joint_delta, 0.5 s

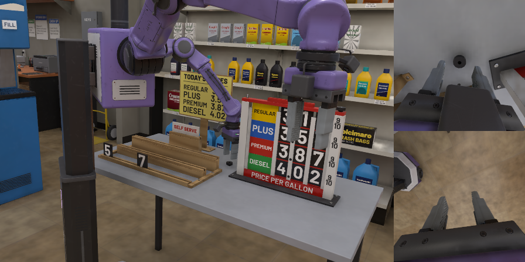R joints 5 129 123 63 -4 -90 130, 231 -777 391, 0 0 -100, 30 -95 0, 47. L joints 97 -11 20 62 -17 -46 51, 549 57 53, 0 0 -100, 4 -100 0, 55. Torso joints 822. Base. Camera -195 -1252 558, 39 88 -26, 92 -39 4

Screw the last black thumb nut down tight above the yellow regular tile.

L477495494478497505497500 B500500500
